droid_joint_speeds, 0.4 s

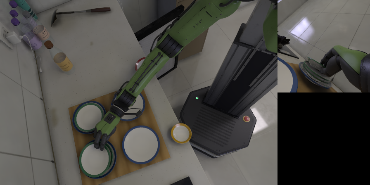R joints 4 31 58 26 31, 574 -430 473, 79 -4 -62, 62 -3 79, 5, tips 14 36 124, 24 54 126, 6 57 125, -10 43 55. Torso joints 791. Base. Camera 570 -157 1254, -31 -29 -90, -48 87 -11

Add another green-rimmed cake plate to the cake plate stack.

[0.00, 0.00, 0.00, 0.00, 0.00, 0.83, 0.002, -0.011, 0.002, -0.003, 0.014, 0.001, 0.000, 0.003, 0.001, 0.000, -0.002, 0.021, 0.000, 0.000, 0.000, 0.000]
